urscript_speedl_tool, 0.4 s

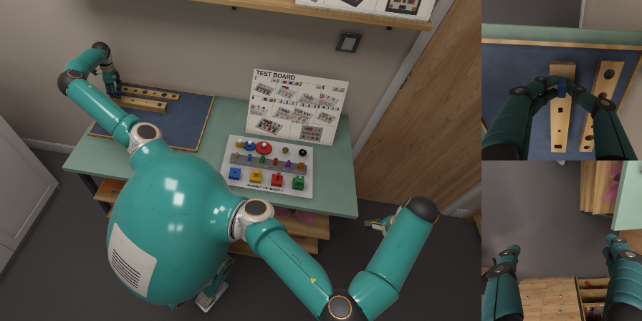R 448 811 300, 0 100 0, 17 0 98, 126, tips 0 -75 146, 12 74 147, -12 74 147. L -558 951 1097, 0 100 0, 16 0 99, 8, tips 0 13 146, 12 -12 147, -12 -12 147. Base. Camera 1824, 4 80 60, 100 -5 0

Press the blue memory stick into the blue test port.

speedl(in_tool([0.000, 0.000, 0.000, 0.00, 0.00, 0.00]), a=5) # right
rq_move(0) # right
set_thumb([0.000, 0.000, 0.000]) # right
set_index([0.000, 0.000, 0.000]) # right
set_middle([0.000, 0.000, 0.000]) # right
speedl(in_tool([0.000, 0.000, 0.000, 0.00, 0.00, 0.00]), a=5) # left
rq_move(255) # left
set_thumb([0.000, -0.028, -0.015]) # left
set_index([0.000, 0.022, -0.010]) # left
set_middle([0.000, 0.022, -0.010]) # left
set_base([0.000, 0.000, 0.000])
